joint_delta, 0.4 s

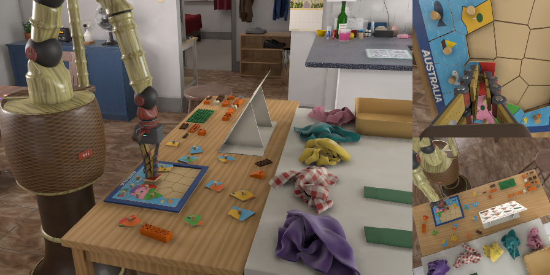R joints -12 19 48 98 -1 15 -96, 468 92 51, 0 0 -100, 95 32 -1, 9. Torso joints 307. Base. Camera 1470 -808 725, -59 71 -38, 78 63 -3

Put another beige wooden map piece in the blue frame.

R503516508491499482499491 B500500500
